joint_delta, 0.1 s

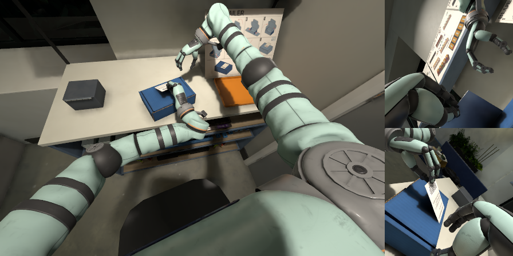R joints 78 38 -29 35 136 -115 -45, 639 -220 133, 0 15 -99, -2 99 15, 40, tips 13 13 104, 18 65 105, 3 66 105. L joints 69 -3 -76 74 -2 -127 131, 541 -117 127, 87 24 -43, -44 -1 -90, 0, tips 13 -35 104, 18 -44 105, 4 -43 104. Torso joints 204. Base. Camera 151 -30 508, 43 -23 -87, -37 -93 6

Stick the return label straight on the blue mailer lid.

R500500500499500500500501t500500500i500500500m500500500 L500496485494517486521501t501490497i499508496m500504498 B500500500
